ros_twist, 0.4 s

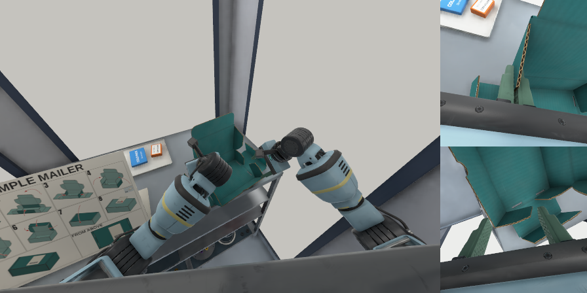R 494 -202 116, 34 29 -89, 84 32 43, 72. L 516 47 149, 74 31 -60, 39 -92 1, 3. Base. Head -5 42. Camera 94 -9 599, 74 -6 -67, -9 -100 0

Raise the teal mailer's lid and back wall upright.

right_twist: {linear: {x: -0.030, y: -0.072, z: 0.000}, angular: {x: 0.00, y: 0.02, z: -0.05}}
right_gripper: {position: 0.072}
left_twist: {linear: {x: -0.013, y: -0.072, z: 0.001}, angular: {x: 0.01, y: -0.01, z: -0.06}}
left_gripper: {position: 0.004}
cmd_vel: {linear: {x: 0.020, y: 0.045}, angular: {z: 0.066}}
head: {pan: 0.00, tilt: 0.00}
